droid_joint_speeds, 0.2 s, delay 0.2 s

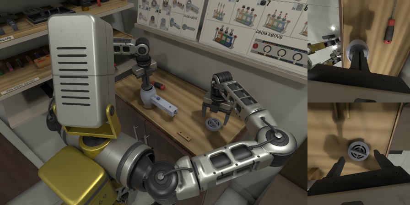R joints 101 46 -95 95 -82 92 -131, 471 -220 68, 0 0 -100, 0 -100 0, 88. L joints 129 29 -117 94 119 -85 123, 451 140 150, 3 7 -100, 93 -38 0, 4. Torso joints 268. Base. Camera -110 -346 683, 58 47 -67, 56 -82 -9

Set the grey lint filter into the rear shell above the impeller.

[0.00, 0.00, 0.00, 0.00, 0.00, 0.00, 0.00, 0.20, -0.01, -0.02, 0.00, 0.01, 0.00, 0.01, 0.02, 1.00, 0.000, 0.000, 0.000, 0.00]
